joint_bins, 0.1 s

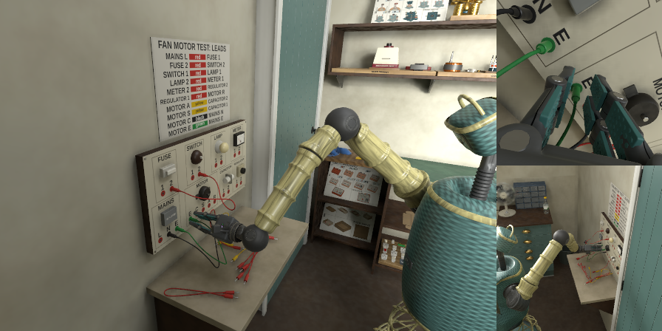R joints 133 -10 31 94 -128 -73 -85, 933 48 954, 93 -36 -5, -23 -68 69, 24. Torso joints 421. Base. Camera 617 921 1500, 15 -93 -34, -99 -17 2

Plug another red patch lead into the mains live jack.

132 126 132 137 131 122 132 54 129 128 128 128
